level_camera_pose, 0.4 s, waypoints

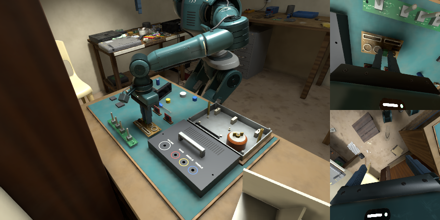R -167 170 1270, 0 100 0, 24 0 -97, 110. L -94 436 560, -1 100 0, -62 0 79, 17. Base. Camera 477, -4 58 81, 100 6 0
R458543568500600500524500403110 L476609390499600500438500579017 B500500500

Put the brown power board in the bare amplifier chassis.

L476609390499600500438499579000
